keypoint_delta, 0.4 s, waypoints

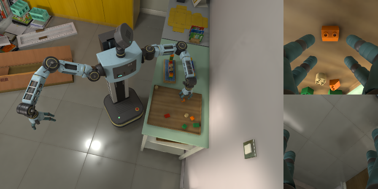R -618 1130 382, 0 100 0, 88 0 47, 112, tips 19 -66 131, 19 66 131, -19 66 131, -19 -66 131. L 453 1289 688, 4 99 -11, 97 0 26, 43, tips 19 29 131, 19 -30 131, -19 -29 131, -19 30 131. Base. Camera 1358, 5 88 48, 100 -5 0

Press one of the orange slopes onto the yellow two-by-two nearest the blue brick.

R500500500500499501500499501 L499500498500501498500501498t500501500i500500500m500500500r500500500 B500500500
